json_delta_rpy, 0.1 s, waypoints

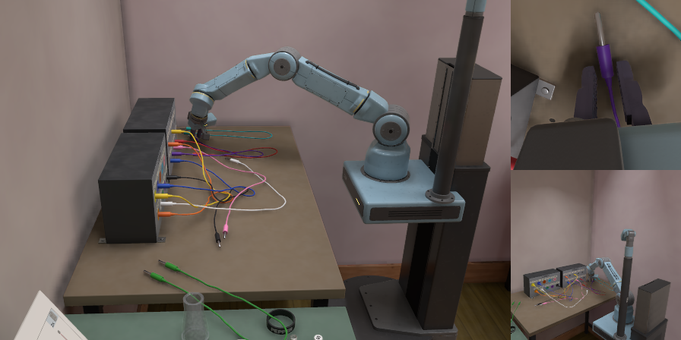R 731 -279 23, 24 -34 -91, -82 -58 0, 20. Base. Camera 621 1566 748, -6 -90 -43, -100 6 1

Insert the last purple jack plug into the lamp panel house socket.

{"arm": {"position": {"x": -0.2, "y": -5.4, "z": -8.2}, "rotation": {"roll": -0.1, "pitch": -0.1, "yaw": 0.0}, "grip": 0.01}, "base": {"forward": 0.0, "left": -0.4, "turn_left": 0.0}}
